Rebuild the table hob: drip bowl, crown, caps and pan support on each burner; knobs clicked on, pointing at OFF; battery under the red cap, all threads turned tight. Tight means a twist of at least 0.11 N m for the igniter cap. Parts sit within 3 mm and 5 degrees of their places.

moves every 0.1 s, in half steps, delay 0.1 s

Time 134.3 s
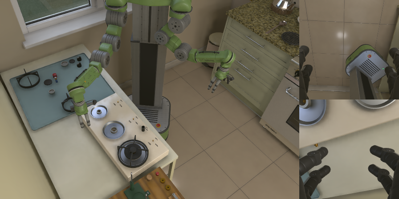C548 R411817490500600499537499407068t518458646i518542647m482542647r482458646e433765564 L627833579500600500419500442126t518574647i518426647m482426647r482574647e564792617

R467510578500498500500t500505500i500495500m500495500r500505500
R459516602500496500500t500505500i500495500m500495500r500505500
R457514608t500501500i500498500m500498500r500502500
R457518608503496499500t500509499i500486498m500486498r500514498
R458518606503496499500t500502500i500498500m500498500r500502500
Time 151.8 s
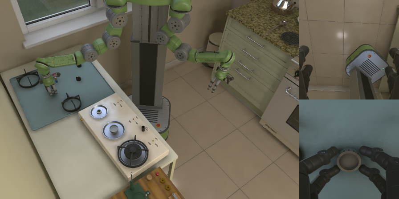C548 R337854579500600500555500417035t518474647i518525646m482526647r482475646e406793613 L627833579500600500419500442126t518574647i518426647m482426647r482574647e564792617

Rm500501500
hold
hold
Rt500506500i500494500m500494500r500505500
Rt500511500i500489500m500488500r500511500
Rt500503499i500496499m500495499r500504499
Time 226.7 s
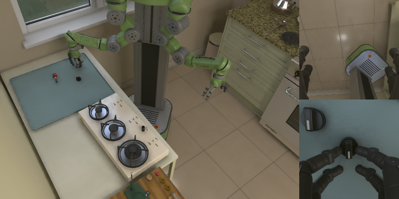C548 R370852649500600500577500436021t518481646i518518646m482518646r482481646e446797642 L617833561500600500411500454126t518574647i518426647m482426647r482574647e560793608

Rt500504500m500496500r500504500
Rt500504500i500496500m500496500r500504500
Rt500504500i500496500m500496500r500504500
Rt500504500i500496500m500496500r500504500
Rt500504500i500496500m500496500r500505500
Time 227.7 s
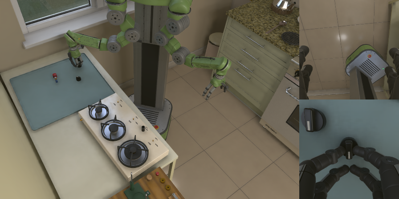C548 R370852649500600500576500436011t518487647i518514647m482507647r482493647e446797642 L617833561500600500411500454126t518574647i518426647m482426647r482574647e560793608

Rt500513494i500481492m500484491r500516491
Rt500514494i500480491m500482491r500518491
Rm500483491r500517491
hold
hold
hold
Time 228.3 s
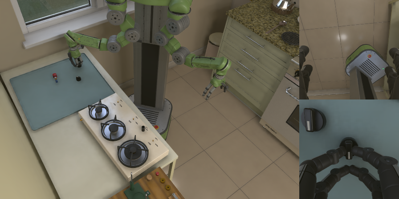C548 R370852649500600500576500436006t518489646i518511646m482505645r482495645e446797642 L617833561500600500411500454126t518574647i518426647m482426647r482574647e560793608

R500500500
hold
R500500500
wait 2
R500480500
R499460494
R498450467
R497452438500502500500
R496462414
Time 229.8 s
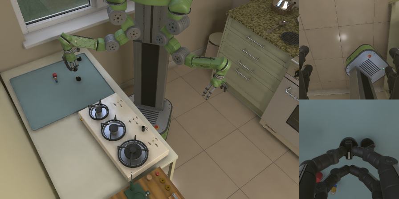C548 R368837620500600501574501433006t518489646i518511646m482505645r482495645e441793638 L617833561500600500411500454126t518574647i518426647m482426647r482574647e560793608

R519474396498504500500
R525474399498504500500
R533472400498504500500
R540470404498504500500
R549470411498506500500
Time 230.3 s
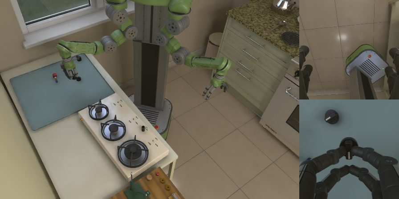C548 R374830592500600501572501430006t518489646i518511646m482505645r482495645e436790631 L617833561500600500411500454126t518574647i518426647m482426647r482574647e560793608

R558470415
R567470421498504500500
R571470424498504500500
R573470426498506500500
R576470429498506500500
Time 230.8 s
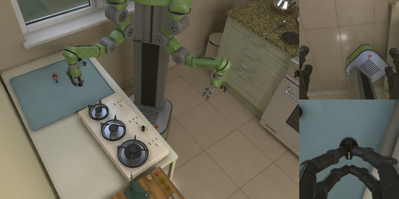C548 R390823568499600500569501427006t518489646i518511646m482505645r482495645e437787623 L617833561500600500411500454126t518574647i518426647m482426647r482574647e560793608

R578470431498504500500
R578472431498504500500
R583478438498504500500
R589484445498504498500
R597490457498504498500
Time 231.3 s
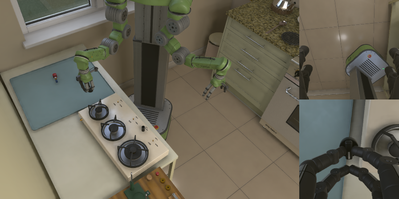C548 R411816549498600500565501424006t518489646i518511646m482505645r482495645e441781615 L617833561500600500411500454126t518574647i518426647m482426647r482574647e560793608

R602496468498504500500
R604498476498504500500
R605504485498504498500
R594528497498504498500
R579554511e523538520
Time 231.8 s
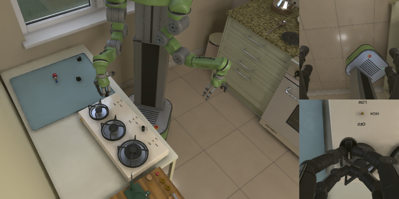C548 R438815540498600499562501422006t518489646i518511646m482505645r482495645e449781612 L617833561500600500411500454126t518574647i518426647m482426647r482574647e560793608

R556568516500504498500
R536564517e509534526
R516538511
R505514505498500500500
hold
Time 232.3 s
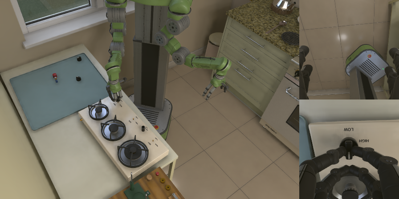C548 R452829543499600500560500420006t518489646i518511646m482505645r482495645e453789617 L617833561500600500411500454126t518574647i518426647m482426647r482574647e560793608

hold
hold
hold
R497498504
hold
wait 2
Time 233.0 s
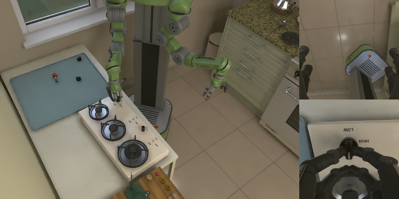C548 R452829543499600499560500420006t518489646i518511646m482505645r482495645e453790617 L617833561500600500411500454126t518574647i518426647m482426647r482574647e560793608

R498510502
R497518504
R497518504
R500514502
R500514502
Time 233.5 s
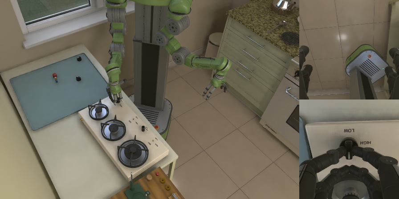C548 R452833543499600499560500420006t518489646i518511646m482505645r482495645e453792618 L617833561500600500411500454126t518574647i518426647m482426647r482574647e560793608

R500516502
R498510502
hold
hold
hold
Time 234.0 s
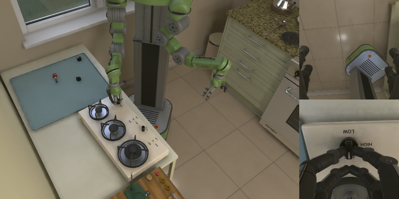C548 R452835543499600499560500420006t518489646i518511646m482505645r482495645e453794618 L617833561500600500411500454126t518574647i518426647m482426647r482574647e560793608

R500502502
R500510502
R499518504
R497526504
R498534502
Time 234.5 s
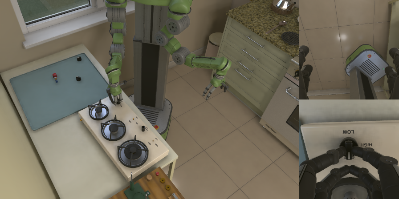C548 R452836543499600498560499420006t518489646i518511646m482505645r482495645e453794618 L617833562500600500411500454126t518574647i518426647m482426647r482574647e560793608

R498536502502500500500
R497540504
hold
R497536504
R497524504
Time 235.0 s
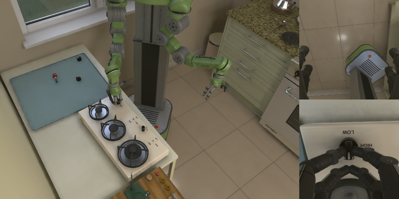C548 R452836543500600499560499420006t518489645i518511645m482505645r482495645e453795617 L617833562500600500411500454126t518574647i518426647m482426647r482574647e560793608

R497512504
R497504504
R497496504
R500494502
R500494502
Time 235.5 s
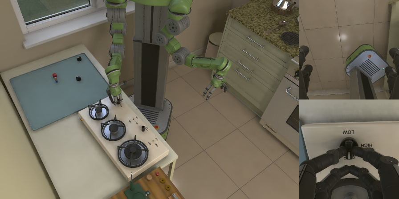C548 R452836543500600500560500420006t518489646i518511646m482505645r482495645e453794618 L617833561500600500411500454126t518574647i518426647m482426647r482574647e560793608

hold
hold
Rt500510496i500485494m500487494r500513494
Rt500503499i500495498m500496498r500504498
Rt500499500i500501500m500501500r500499500
Ri500501500m500501500r500499500
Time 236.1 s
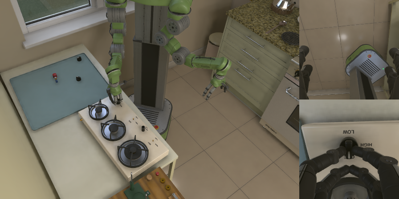C548 R452835543499600499560500420008t518488647i518512647m482506646r482494646e453794618 L617833561500600500411500454126t518574647i518426647m482426647r482574647e560793608

Rt500499500i500502500m500502500r500498500
Rt500498500m500502500r500498500
Rt500494500i500505500m500507500r500493500
Ri500505500m500509501r500490501
Rt500497500m500509501
Rt500499500
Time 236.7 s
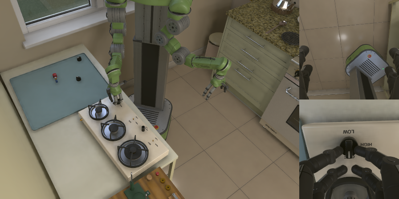C548 R452835543499600499560500420019t518482647i518517647m482513646r482487646e453794618 L617833561500600500411500454126t518574647i518426647m482426647r482574647e560793608

Rr500497500
hold
hold
R495470503
R487438504
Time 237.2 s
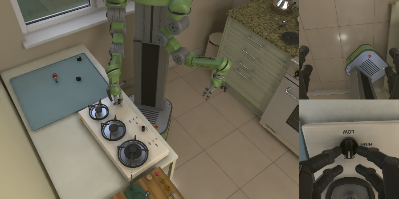C548 R452835543499600499560500420022t518481647i518519647m482519647r482481647e453794618 L617833561500600500411500454126t518574647i518426647m482426647r482574647e560793608

R464424508
R437426513
R413452519
R396480522502498500500
R387498526e471502501 Le500498500
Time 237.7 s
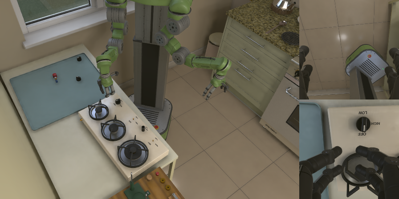C548 R437819546499600499560500420022t518481647i518519647m482519647r482481647e450783618 L617833561500600500411500454126t518574647i518426647m482426647r482574647e560793608

R389502530500498500500
R391506539
R396512548500498502500
R402516555
R405518562502498502500
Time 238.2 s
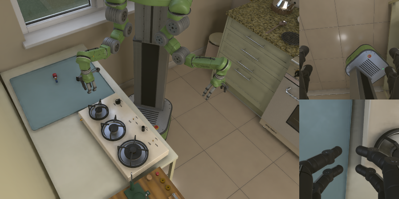C548 R408820556500600499562499421022t518481647i518519647m482519647r482481647e442783620 L617833561500600500411500454126t518574647i518426647m482426647r482574647e560792608

R408518567502498502500
R414520572500498500500
R420520579500498500500
R424520584
R431520587502498502500
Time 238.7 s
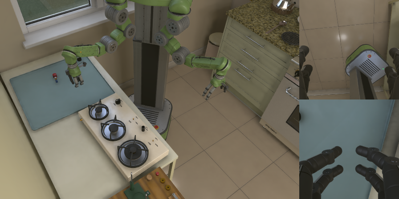C548 R385826574501600499563499423022t518481647i518519647m482519647r482481647e438786625 L617833561500600500411500454126t518574647i518426647m482426647r482574647e560793608

R436520592502496502500
R445520598
R453520603
R464518605502498500500
R472518609
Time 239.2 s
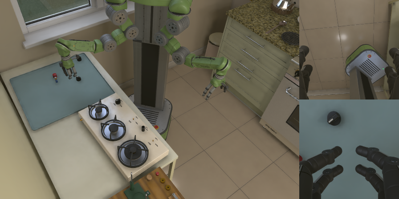C548 R370831600500600499565499424022t518481647i518519647m482519647r482481647e436788632 L617833561500600500411500454126t518574647i518426647m482426647r482574647e560793608

R480518610
R489518614502498500500
R495516613
R500516612502498500500
R502516612
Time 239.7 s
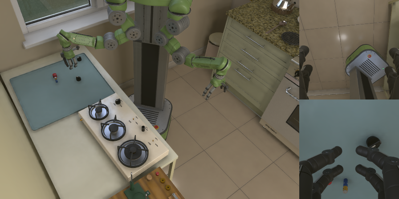C548 R366836629500600499566499425022t518481647i518519647m482519647r482481647e440789639 L617833561500600500411500454126t518574647i518426647m482426647r482574647e560793608

R502518612502498500500
R502518612
R502516612
R500514600502498500500
R499512581
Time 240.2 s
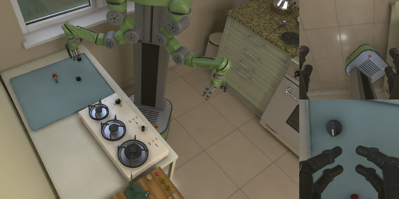C548 R366840659500600499567499426022t518481647i518519647m482519647r482481647e441790644 L617833561500600500411500454126t518574647i518426647m482426647r482574647e560793608

R500506547
R501502518
hold
hold
hold
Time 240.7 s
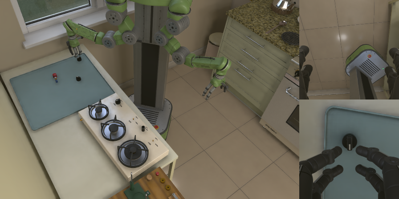C548 R366842668500600500568500427022t518481647i518519647m482519647r482481647e439790646 L617833561500600500411500454126t518574647i518426647m482426647r482574647e560793608

hold
hold
R500500498
hold
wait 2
R500524500
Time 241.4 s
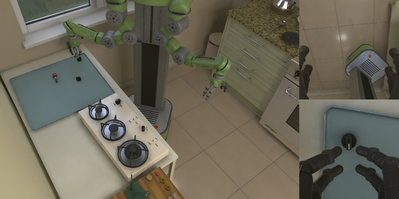C548 R366842667500600500568500427022t518481647i518519647m482519647r482481647e439791646 L617833561500600500411500454126t518574647i518426647m482426647r482574647e560793608

R500546500
R500550500
R500536502
R500520502
hold
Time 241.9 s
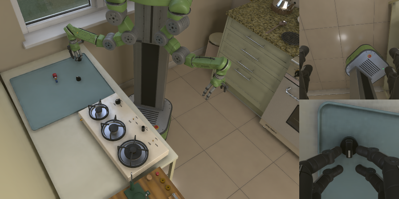C548 R366851667500600500568500427022t518481647i518519647m482519647r482481647e440795645 L617833561500600500411500454126t518574647i518426647m482426647r482574647e560793608

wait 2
Rt500503500i500497500m500497500r500503500
Rt500505500i500494500m500494500r500505500
Rt500505500r500505500
Rt500505500i500494500m500494500r500505500
Rt500505500i500494500m500494500r500505500
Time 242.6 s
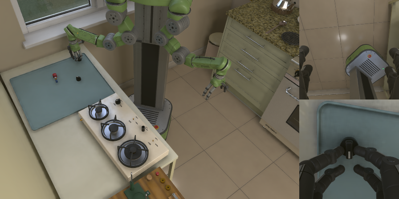C548 R366852667500600500568500427013t518486647i518515647m482514647r482485647e440795645 L617833561500600500411500454126t518574647i518426647m482426647r482574647e560793608

Rt500505500i500494500m500494500r500505500
Rt500500499i500499499m500494500r500505500
Rm500495500r500505500
Rt500500499r500505500
Rt500507498i500490497m500493497r500506497
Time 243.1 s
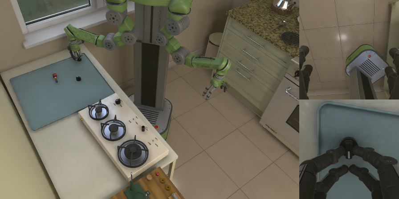C548 R366852667500600500568500427010t518487647i518513647m482506647r482492647e440795645 L617833561500600500411500454126t518574647i518426647m482426647r482574647e560793608

Rt500513496i500483493m500486492r500513493
Rt500516493i500477490m500480488r500518489
hold
Rm500482490
hold
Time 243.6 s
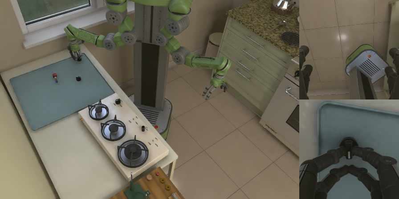C548 R366852667500600500568500427006t518489647i518511647m482504646r482494646e440795645 L617833561500600500411500454126t518574647i518426647m482426647r482574647e560793608

hold
R500478498
R501458492
R500450465
R497454436
R496462412500502500500
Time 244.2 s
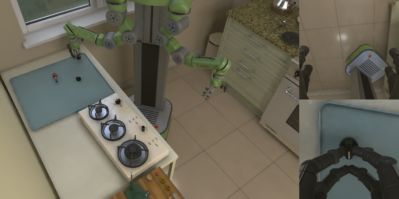C548 R366845664500600500568500427006t518489647i518511647m482504646r482494646e440793645 L617833562500600500411500454126t518574647i518426647m482426647r482574647e560793608

R496474398
R498480392
R498480392498502498500
R497480394
R497480394
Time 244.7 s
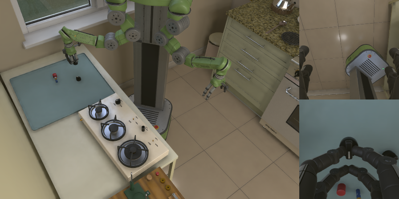C548 R366837638500600501567501426006t518489647i518511647m482504646r482494646e441791641 L617833561500600500411500454126t518574647i518426647m482426647r482574647e560793608

R499480394
R503478393498502502500
R511478394
R519478396496502499500
R529476400
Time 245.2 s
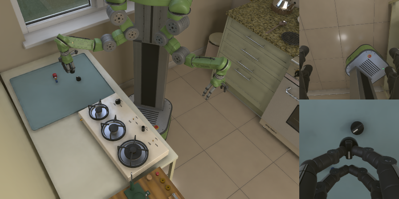C548 R366832609500600501566501425006t518489647i518511647m482504646r482494646e436790635 L617833561500600500411500454126t518574647i518426647m482426647r482574647e560793608

R540474404498502500500
R550474407
R555474411
R561474414498502500500
R566474419
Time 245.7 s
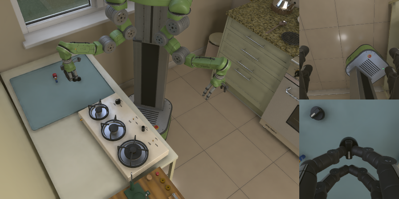C548 R377826583500600501565501424006t518489647i518511647m482504646r482494646e435787627 L617833561500600500411500454126t518574647i518426647m482426647r482574647e560793608

R571474424
R573474426
R575474426498502500500
R577474427
R579474427498502498500
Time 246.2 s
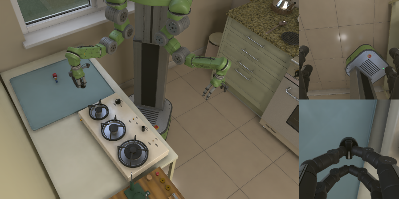C548 R396819561499600500564501423006t518489647i518511647m482504646r482494646e438784620 L617833561500600500411500454126t518574647i518426647m482426647r482574647e560793608

R580478431
R583486436
R588492441498502500500
R593496446
R595498448
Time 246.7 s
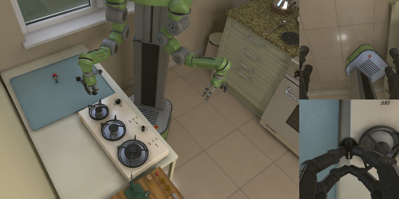C548 R418814542499600500563501422006t518489647i518511647m482504646r482494646e442780610 L617833561500600500411500454126t518574647i518426647m482426647r482574647e560793608

R595498448e527490466
R593498446498502498500e529482465
R593500446e530482461
R593500448e532478461 Le500502500
R593498448e535480456
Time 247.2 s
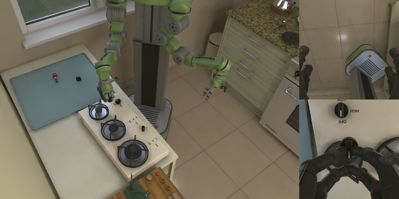C548 R444814528500600500561501421006t518489647i518511647m482504646r482494646e450776600 L617833561500600500411500454126t518574647i518426647m482426647r482574647e560792608

R593498446496502499500e535486452
R593500446
R591500448
R579506456
R561512465
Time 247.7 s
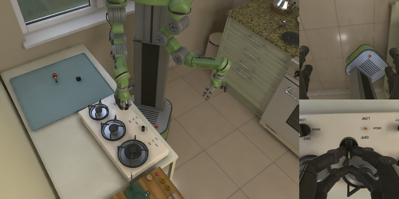C548 R469815513499600500561500420006t518489647i518511647m482504646r482494646e460772587 L617833561500600500411500454126t518574647i518426647m482426647r482574647e560793608

R534508480
hold
hold
hold
hold
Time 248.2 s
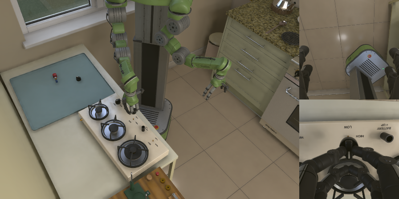C548 R478816508500600499561500421006t518489647i518511647m482504646r482494646e464772582 L617833561500600500411500454126t518574647i518426647m482426647r482574647e560793608

hold
hold
R497498504
hold
R497498504500502500500
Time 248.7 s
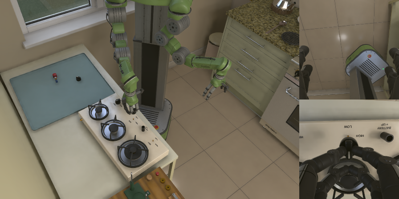C548 R478816508500600499561499421006t518489647i518511647m482504646r482494646e464772582 L617833561500600500411500454126t518574647i518426647m482426647r482574647e560793608

R497500504
hold
R497512504
R499532504
R499550504
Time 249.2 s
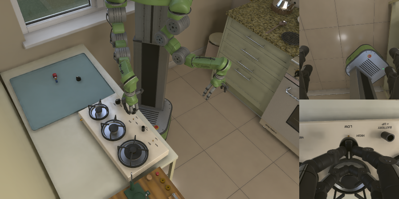C548 R478817508500600499560499420006t518489647i518511647m482504646r482494646e464773583 L617833561500600500411500454126t518574647i518426647m482426647r482574647e560793608

R499556504
R499550504
R497540504
R498528502
R500520502
